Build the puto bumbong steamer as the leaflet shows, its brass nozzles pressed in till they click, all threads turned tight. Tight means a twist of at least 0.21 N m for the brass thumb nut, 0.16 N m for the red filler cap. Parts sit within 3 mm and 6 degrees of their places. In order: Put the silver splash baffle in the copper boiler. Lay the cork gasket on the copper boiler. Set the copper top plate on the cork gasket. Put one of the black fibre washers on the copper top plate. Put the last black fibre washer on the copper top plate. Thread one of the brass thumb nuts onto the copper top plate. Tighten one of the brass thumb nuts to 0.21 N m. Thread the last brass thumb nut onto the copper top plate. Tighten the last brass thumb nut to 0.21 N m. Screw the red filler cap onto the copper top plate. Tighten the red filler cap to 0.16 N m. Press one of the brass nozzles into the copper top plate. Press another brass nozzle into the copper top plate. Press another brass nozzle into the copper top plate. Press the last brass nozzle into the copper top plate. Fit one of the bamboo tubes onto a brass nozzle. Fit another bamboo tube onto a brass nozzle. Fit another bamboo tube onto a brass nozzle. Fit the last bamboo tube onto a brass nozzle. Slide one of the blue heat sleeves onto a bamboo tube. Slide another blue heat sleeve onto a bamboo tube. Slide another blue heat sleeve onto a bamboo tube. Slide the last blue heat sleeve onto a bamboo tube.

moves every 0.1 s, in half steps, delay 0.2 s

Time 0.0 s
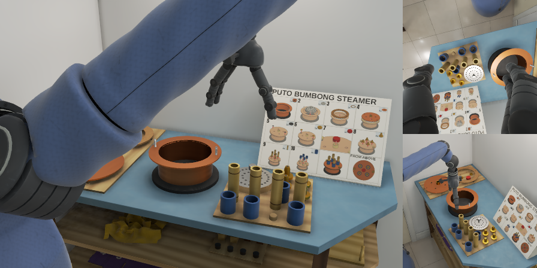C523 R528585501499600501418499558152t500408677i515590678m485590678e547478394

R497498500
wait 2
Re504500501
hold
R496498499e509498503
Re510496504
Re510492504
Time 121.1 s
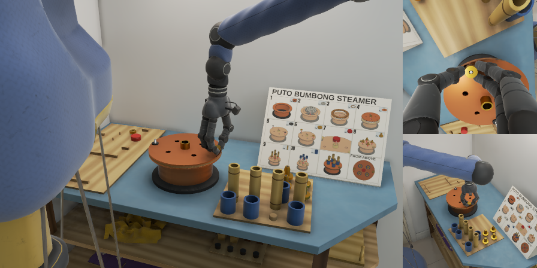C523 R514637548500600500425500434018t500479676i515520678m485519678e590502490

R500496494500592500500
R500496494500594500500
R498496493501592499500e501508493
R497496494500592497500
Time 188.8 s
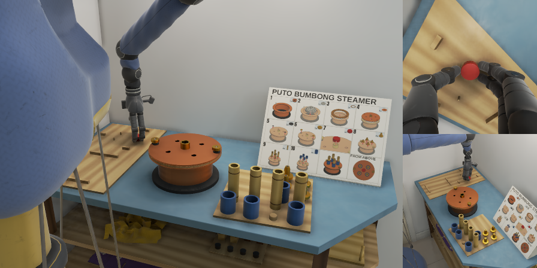C523 R433663629500600500534500406036t500469677i515527679m485528678e492512564

R498474496500498500500t500510497m500491498
R507456487500492500500i500493498
R519442474500482500500
R536434454500466500500t500510497e551430496
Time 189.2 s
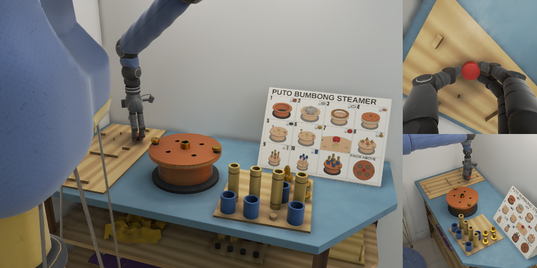C523 R433661629500600500534500406033t500471676i515527678m485527678e493510564

R549434431500450500500t500512497i500492498m500490497e570424487
R559438415497440500500t500513496i500491498m500489497e591446474
R566442408497434500500t500514496m500488497e598452467
R570448406497430500500
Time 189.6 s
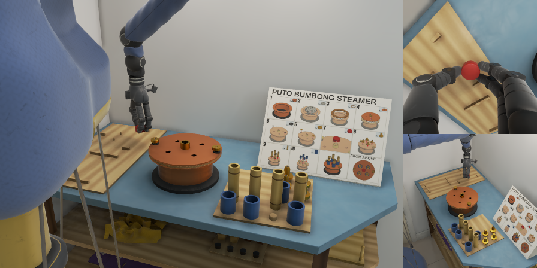C523 R439649621500600501552501415033t500471676i515527677m485526678e506495562

R570454404497428500500i500490497
R571462399496426499500
R570464401497428500500
R573468401497426500500e570442453
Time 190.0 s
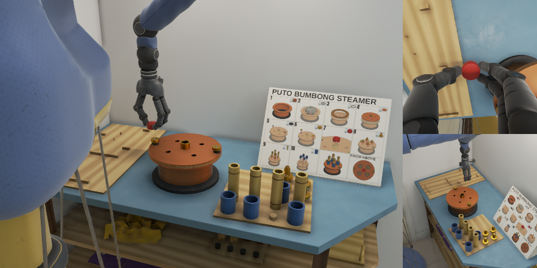C523 R456637598500600501590500457032t500472676i515527678m485526678e527481554

R575472398497426500500
R570476401499428499500e575476445
R566482405499432499500e599520428
R558492419496442499500e603548424
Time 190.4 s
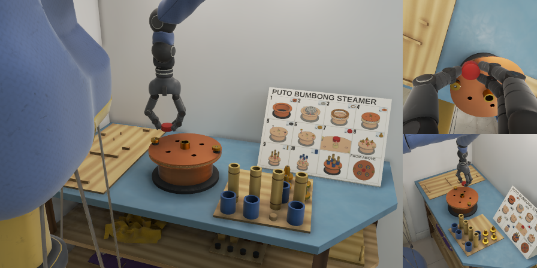C523 R472630576500600501599500512032t500472676i515527678m485526678e543468543

R547502434496454499500e590562429
R532506455499466499500e562556446
R514510477499482499500e535542469
R500506492499494499500e515526487
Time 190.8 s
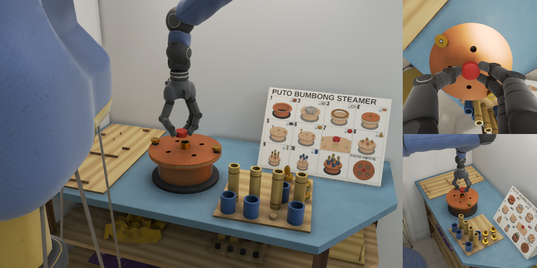C523 R485628558500600500584500554032t500472676i515527678m485526678e563476527

R497502497
hold
hold
hold
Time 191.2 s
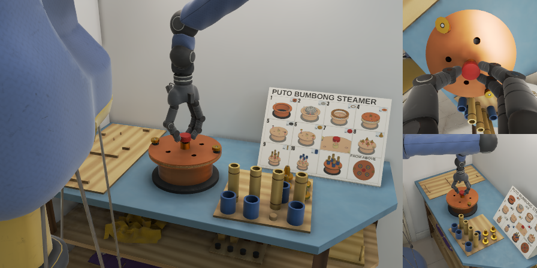C523 R487630555500600500579500561032t500472676i515527678m485526678e568481523

R499500499e507514493
R497502500e514522488
R499502499e514526486
R499500499e514520488
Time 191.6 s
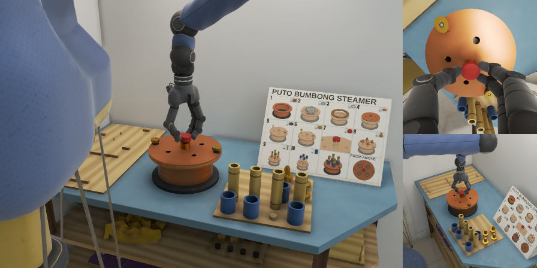C523 R487630555500600500579500561032t500472676i515527678m485526678e568482522

R498504496500500500500
R497500500
R497508497
R496502499
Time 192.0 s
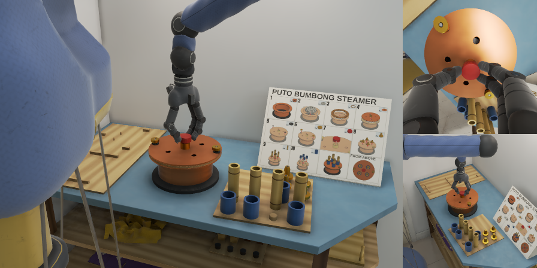C523 R487631556500600500579500561032t500472676i515527678m485526678e570486521

R497502497
R497502497
R499500499
R499498499
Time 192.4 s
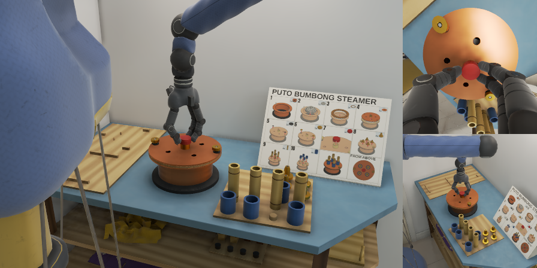C523 R487632556500600500579500561032t500472676i515527678m485526678e570487521

hold
hold
R497500497500504500500
R497502497500508500500
R499502499501510499500t500512496i500491497m500488496
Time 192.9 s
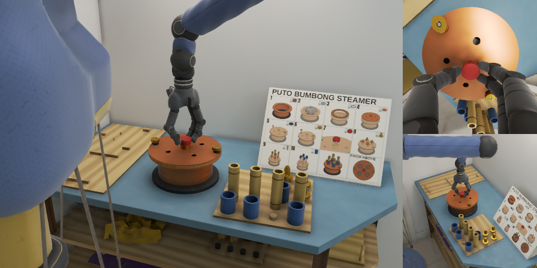C523 R487633555500600500579500561032t500472676i515527678m485526678e570488521

R499502499501518499500t500510497i500492498m500490497
R499500499500548500500t500508498i500494499m500492498
R497498500500578500500t500509497i500493498m500491497
R497500500500592500500t500511497i500492498m500490497e510518490
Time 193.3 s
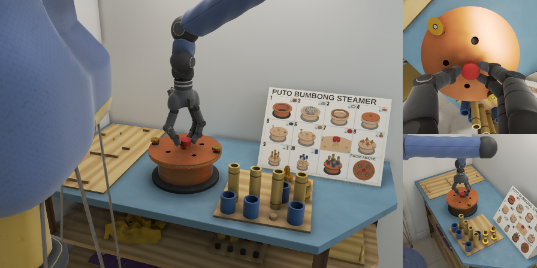C523 R487634556501600500585499553032t500472676i515527677m485526678e570489521

R497500500501594499500t500513496i500491497m500489496
R497498500501594499500m500489497
R497500500503594500500e508518488
R497500500503594500500
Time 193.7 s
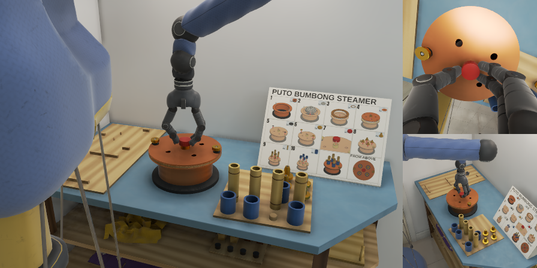C523 R487634556500600500600500501032t500471676i515527677m485526678e571492520

R499498499500594500500
R500498500500594500500e507514490
R499500499501594499500
R499498499501594499500
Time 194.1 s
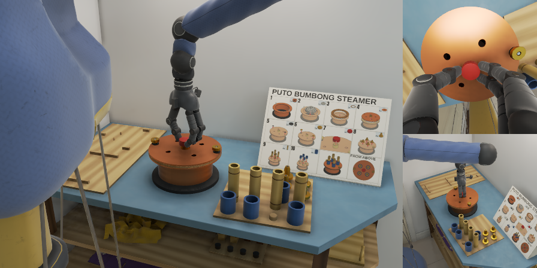C523 R487634556500600500570500428032t500472676i515527677m485526678e573496517

R500498500500594500500e507514490
R499500499500592500500
R499498499501594499500
R499498499501594499500
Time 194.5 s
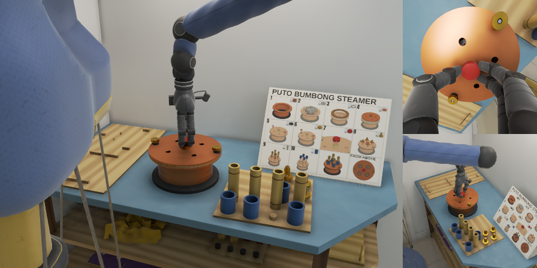C523 R488634556500600500505500400032t500472676i515527677m485526678e573499516

R500498497500592500500e508512488
R500498497500594500500
R500498497501594499500
R500498497501594499500e507512490
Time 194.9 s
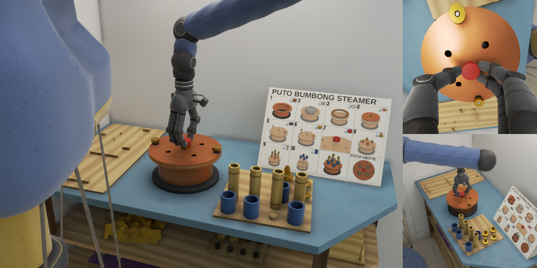C523 R488634556500600500446500416032t500472676i515527677m485526678e575502514

R498500496500592500500
R498498496500592500500
R498498496500592500500e504514490
R498500496501592499500
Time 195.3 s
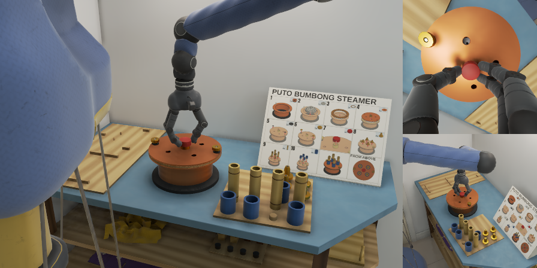C523 R488634556500600500402500481032t500472676i515527677m485526678e575505512

R497498497501594499500e504510493
R497498497500594500500
R496498496500592500500
R496498496500594500500e505510491
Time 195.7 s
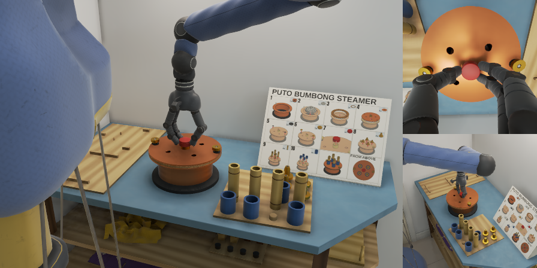C523 R488634556500600500409500542032t500472676i515527677m485526678e576508511

R496498496500594500500
R496498496501592499500
R496498496501594499500e501516493
R496498496500592500500
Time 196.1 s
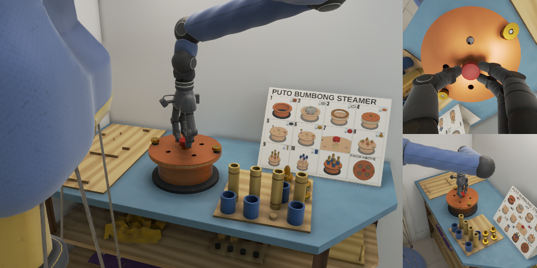C523 R488635555500600500460500592032t500472676i515527677m485526678e576510510

R496498499500560500500
R497498497500524500500
Rt500510497i500492498m500489497
Rt500508498i500494499m500491498
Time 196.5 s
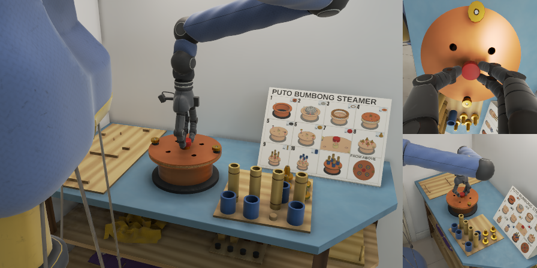C523 R488635555500600500528500596032t500472676i515527677m485526678e576513509

Rt500507498m500492498
R497498497500498500500t500503499i500497499m500496499
R497498497500496500500t500499500i500500499m500501500
R497498497500492500500t500498500i500502500m500502500
R497496497500486500500t500497500i500503500m500503500e503490500
